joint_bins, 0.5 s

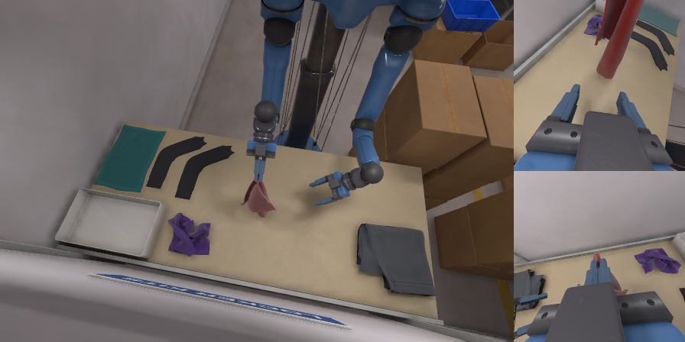R joints 4 16 136 2 -93 2, 586 -245 421, 86 -3 -51, -6 -100 -5, 4. L joints -8 19 101 45 -93 -53, 566 -13 259, 19 -74 -64, -97 -25 0, 70. Torso joints 745. Base. Camera 909 -224 1186, -41 -3 -91, -9 100 0

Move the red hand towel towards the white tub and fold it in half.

128 128 127 128 128 128 0 126 138 109 136 135 118 182 128 128 128 128
